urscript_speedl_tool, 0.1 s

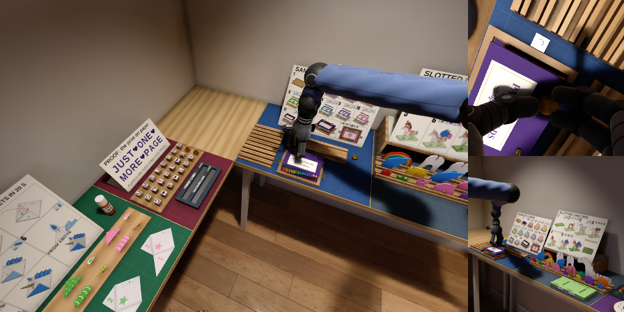R 274 751 683, 1 100 -1, 0 1 100, 12, tips 0 -19 157, 15 16 160, -15 16 160. Base. Camera 1586, 0 75 66, 100 0 0

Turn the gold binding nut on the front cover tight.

speedl(in_tool([0.000, -0.005, -0.002, 0.03, 0.00, 0.10]), a=5)
rq_move(236)
set_thumb([0.000, -0.044, 0.017])
set_index([0.000, 0.042, 0.022])
set_middle([0.000, 0.044, 0.017])
set_base([0.000, 0.000, 0.00])
